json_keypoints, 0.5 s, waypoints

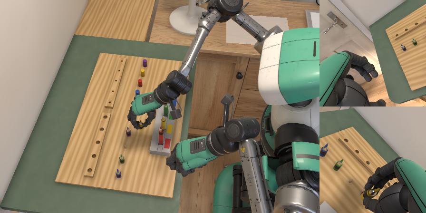R 554 34 116, 9 3 -100, 96 25 10, 9, tips 16 35 124, 24 60 126, 6 58 125, -10 41 63, -21 40 56. L 381 248 279, 0 -1 -100, -99 -15 1, 42, tips 15 -18 124, 23 -75 125, 6 -75 125, -10 -40 66, -21 -39 59. Base. Camera 387 698 1121, 9 -59 -80, -99 -15 0
{"right": {"points": [542.8, 30.6, 235.5, 540.0, 30.0, 114.7, 567.9, 37.3, 117.4], "thumb": [15.6, 35.0, 124.3], "index": [23.8, 59.6, 125.6], "middle": [6.2, 58.3, 125.1], "ring": [-9.6, 40.5, 62.6], "little": [-20.9, 39.5, 56.3]}, "left": {"points": [381.2, 249.8, 399.5, 350.0, 244.0, 279.7, 411.2, 253.0, 279.3], "thumb": [15.1, -18.1, 124.3], "index": [23.4, -74.8, 125.5], "middle": [6.3, -75.0, 125.2], "ring": [-10.3, -40.2, 66.3], "little": [-21.3, -39.5, 59.1]}, "base": [0.0, 0.0, 0.000]}

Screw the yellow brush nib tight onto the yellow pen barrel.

{"right": {"points": [478.3, -15.1, 263.4, 478.8, -14.9, 143.0, 497.5, -8.2, 144.7], "thumb": [16.6, 46.0, 121.3], "index": [22.7, 54.0, 123.5], "middle": [6.2, 53.6, 123.1], "ring": [-9.5, 41.4, 57.1], "little": [-21.1, 40.6, 53.2]}, "left": {"points": [381.2, 249.7, 399.5, 350.1, 243.9, 279.7, 411.3, 253.0, 279.3], "thumb": [15.2, -17.3, 123.9], "index": [23.4, -74.9, 125.4], "middle": [6.2, -75.0, 125.1], "ring": [-10.3, -40.3, 66.4], "little": [-21.0, -39.5, 59.1]}}
